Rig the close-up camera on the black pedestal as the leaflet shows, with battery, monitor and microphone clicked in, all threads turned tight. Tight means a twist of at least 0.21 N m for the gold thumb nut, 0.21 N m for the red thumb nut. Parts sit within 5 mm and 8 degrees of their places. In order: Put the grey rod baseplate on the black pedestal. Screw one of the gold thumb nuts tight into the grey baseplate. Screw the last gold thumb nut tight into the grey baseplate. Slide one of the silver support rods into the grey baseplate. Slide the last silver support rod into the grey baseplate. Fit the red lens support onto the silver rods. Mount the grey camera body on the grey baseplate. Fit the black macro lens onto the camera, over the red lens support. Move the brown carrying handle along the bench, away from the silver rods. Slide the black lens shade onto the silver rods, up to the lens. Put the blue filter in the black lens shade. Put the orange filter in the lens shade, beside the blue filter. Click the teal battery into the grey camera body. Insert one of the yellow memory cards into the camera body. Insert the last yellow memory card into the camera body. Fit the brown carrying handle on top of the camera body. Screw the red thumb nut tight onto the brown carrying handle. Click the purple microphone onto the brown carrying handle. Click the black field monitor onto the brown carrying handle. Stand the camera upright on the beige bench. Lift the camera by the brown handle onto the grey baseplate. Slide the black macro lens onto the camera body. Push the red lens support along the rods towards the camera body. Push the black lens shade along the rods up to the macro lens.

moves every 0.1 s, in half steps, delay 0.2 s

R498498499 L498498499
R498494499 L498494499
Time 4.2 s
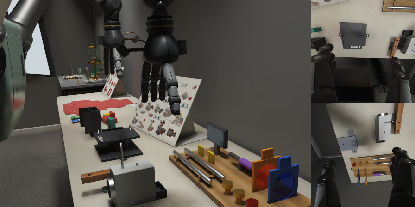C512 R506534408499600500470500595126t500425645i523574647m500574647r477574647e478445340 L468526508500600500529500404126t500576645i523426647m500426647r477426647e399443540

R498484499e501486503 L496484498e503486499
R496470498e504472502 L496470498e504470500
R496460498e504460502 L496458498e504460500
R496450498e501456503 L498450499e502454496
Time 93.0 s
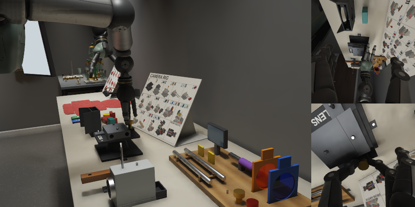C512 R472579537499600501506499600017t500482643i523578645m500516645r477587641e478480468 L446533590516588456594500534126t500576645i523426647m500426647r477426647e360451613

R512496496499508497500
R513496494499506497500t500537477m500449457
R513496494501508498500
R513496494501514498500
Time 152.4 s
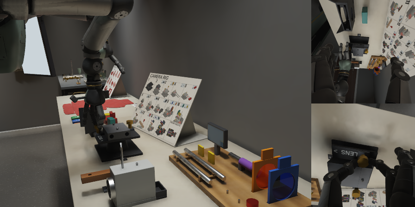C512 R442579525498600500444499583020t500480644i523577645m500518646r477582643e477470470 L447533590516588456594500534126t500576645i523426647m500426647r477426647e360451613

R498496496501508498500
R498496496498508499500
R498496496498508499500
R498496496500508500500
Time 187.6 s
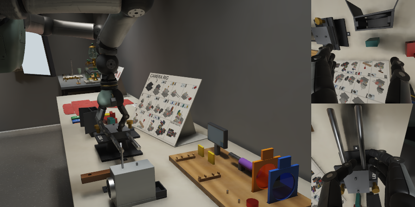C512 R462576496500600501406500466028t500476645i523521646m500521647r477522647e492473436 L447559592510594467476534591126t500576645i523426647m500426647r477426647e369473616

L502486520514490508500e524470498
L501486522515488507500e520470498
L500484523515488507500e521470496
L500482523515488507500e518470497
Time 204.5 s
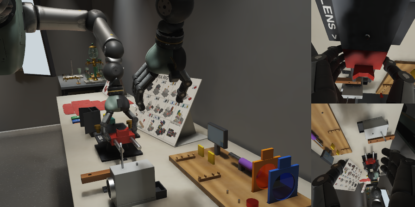C512 R504537425485591539402492483090t500446645i523553647m500553647r477553647e459465348 L469583503507598480594500535084t500554645i523452647m500452647r477452647e439475577

R453564516465586516500 L496498502t500502500i500498500m500498500r500498500
R451568515467590513500t500498500 Lt500505500i500493500m500493500r500493500
R454564514470588507500 L497494501t500507500i500491500m500491500r500490500
R457562514472586504500e548502545 L497490501t500505500r500493500
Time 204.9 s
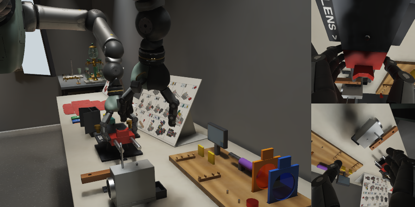C512 R494553428493598520416484551103t500439645i523560647m500560647r477559647e463466352 L469583504507598480594500535089t500556645i523449647m500449647r477449647e439475577

R463554511477572500500 L498484503t500502500
R470548510480556498500 L496476507
R480538506489536498500 L492468516t500499500
R486528503495522497500 L491458527
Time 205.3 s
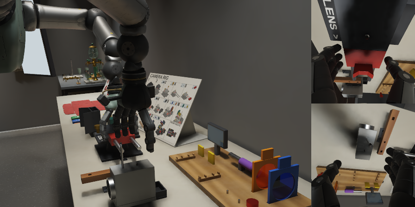C512 R487564430498600505451495587104t500438645i523560647m500560647r477559647e473468361 L469581504507598480594500535100t500560645i523442647m500442647r477443647e438473578

R492518502 L485452545496500500500
R495512501500502500500 L480450565494498499500
R498506503 L476446590492498498500e417460583
R498502503 L473444607490500497500
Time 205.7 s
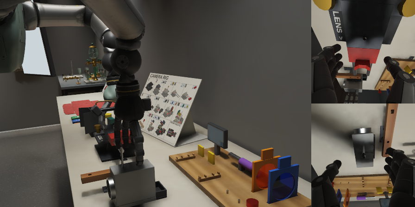C512 R485571430499600501464499593104t500438645i523560647m500560647r477559647e475470364 L467571512508597478594501535099t500560645i523442647m500442647r477443647e430466589

L468444614489500496500
L467444620489500496500
L467444620490500497500
L469442621489500498500
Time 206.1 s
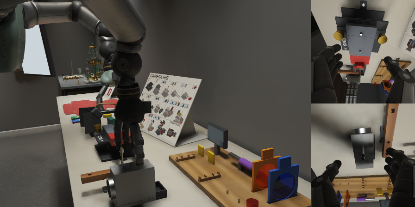C512 R485571430499600501464499593104t500438645i523560647m500560647r477559647e475470364 L461559535511595471593500536099t500560645i523442647m500442647r477443647e403460607

L469444617488500497500
L470442620489498496500
L471444613490498497500
L473446610490500497500
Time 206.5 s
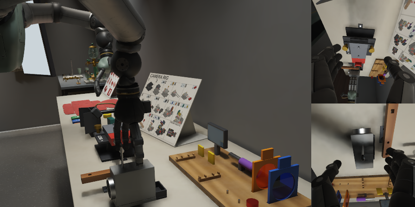C512 R485571430499600501464499593104t500438645i523560647m500560647r477559647e475470364 L454547562514592463593500536099t500560645i523442647m500442647r477443647e374461615

L476454593492500498500e460494497
L482464573494500499500e479490497
L490474548e490500501
L492484528500500500500
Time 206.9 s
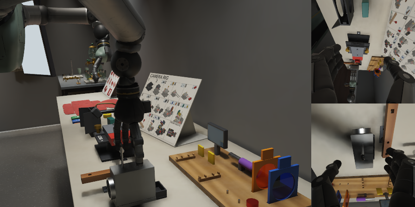C512 R485571431499600501464499593104t500438645i523560647m500560647r477559647e475471364 L449536584517588456593500536099t500560645i523442647m500442647r477443647e362461615

L496494511
hold
L499498497500500500500
hold
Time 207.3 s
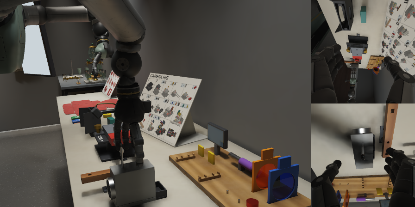C512 R485571430499600501464499593104t500438645i523560647m500560647r477559647e475471364 L448533590518588455593499536099t500560645i523442647m500442647r477443647e361461615

Rt500503500i500498500m500499500r500499500
R498502499t500506500i500495500m500496500r500496500
R498504499t500509500i500492500m500492500r500492500
R497510498498500499500t500511500i500490500m500490500r500490500
R496516500i500489500m500489500r500489500
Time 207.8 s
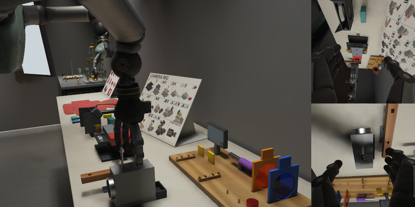C512 R485572431499600501464499593096t500443645i523556647m500557647r477556647e475471364 L448533590518588455593500536099t500560645i523442647m500442647r477443647e361461615

R496524500t500506500i500488500m500489500r500489500
R497528498t500505500i500488500m500489500r500489500
R497532498t500506500i500488500m500489500r500489500e507510511 L497498498
R498530499t500507500i500488500m500488500r500488500e509506512
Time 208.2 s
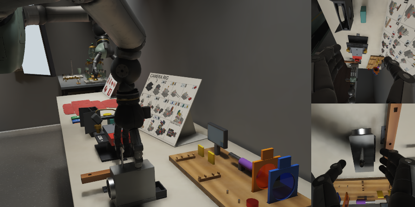C512 R484577431500600500464500593076t500451645i523542647m500544647r477543647e476473365 L448533590518588455593500536099t500560645i523442647m500442647r477443647e361461615

R500520500t500508500i500489500m500488500r500488500
R498514499t500509500i500501500m500495500r500495500
Rt500510500i500502500m500501500r500502500
Rt500507500
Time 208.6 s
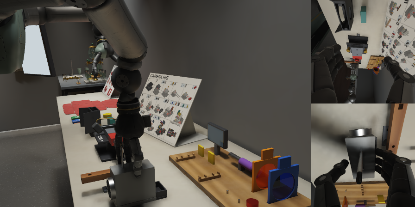C512 R484582431500600500464500593057t500458645i523533647m500532647r477532647e477475367 L448533590518588455593499536099t500560645i523442647m500442647r477443647e361462615

Rt500515497i500489498m500489497r500488497
R498500499500502500500t500531491i500479496m500477495r500478495
Rt500543481i500472492m500469490r500471491
Ri500474493m500471491r500473492
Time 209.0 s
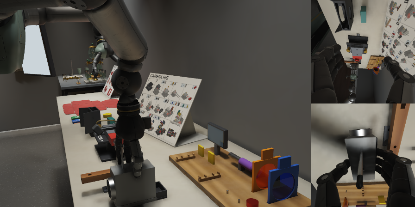C512 R484582431500600500465500594053t500463645i523533646m500533647r477533647e477475367 L448533590518588455593500536099t500560645i523442647m500442647r477443647e361462615

Rt500544481i500473493m500470491r500472492
hold
Rt500544481
hold
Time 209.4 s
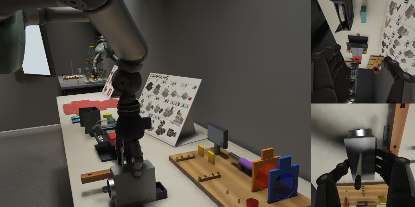C512 R485583431500600500465500594051t500463645i523531646m500531646r477531646e477475367 L448533590518588455593500536099t500560645i523442647m500442647r477443647e361462615

hold
R496496500
R496492500
R498482499
R500472500501498498500
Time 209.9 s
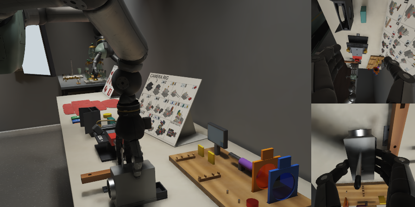C512 R484582431499600500465500594051t500462645i523531647m500531647r477531647e477475367 L448533590518588455593500536099t500560645i523442647m500442647r477443647e361462615

R497460505501496498500
R493446515500492500500
R491434530500484500500
R486428546500476500500
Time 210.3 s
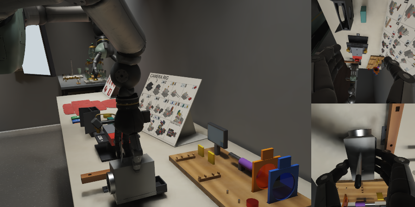C512 R484575432500600500462499592051t500462645i523531647m500531647r477531647e477472366 L448533590518588455593500536099t500560645i523442647m500442647r477443647e361462615

R483422560498468499500e534442556
R480416572500462500500e536426576
R477414584500456500500e533414588
R471424587499454502500e528424596
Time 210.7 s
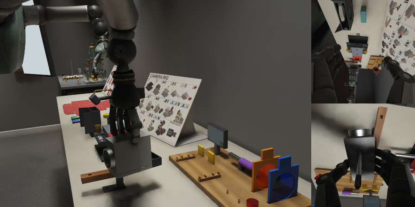C512 R481559444500600500441500581051t500462645i523531647m500531647r477531647e483461377 L448533590518588455593500536099t500560645i523442647m500442647r477443647e361461615

R469438591499454502500e523442605
R463450599500450500500e517438615
R460466605500446500500e511446626
R458476608499446502500e504464629
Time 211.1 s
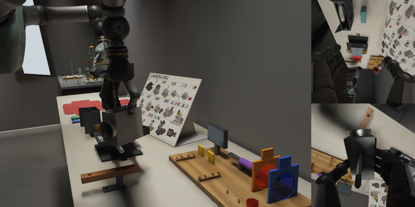C512 R474546465499600499416500555051t500462645i523531647m500531647r477531647e488446399 L448533590518588455593500536099t500560645i523442647m500442647r477443647e361461615

R460486609499448502500e499484626
R462490610500448500500e491492623
R463496611502448501500e483498621
R468500611503450499500e476500614
